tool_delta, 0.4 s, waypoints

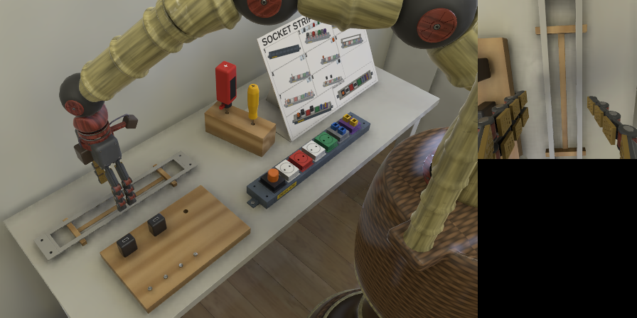R -288 801 675, 1 100 1, -68 0 73, 90. Base. Camera 879, 0 72 69, 100 0 0

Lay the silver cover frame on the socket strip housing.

R513511547499502500500 B500500500
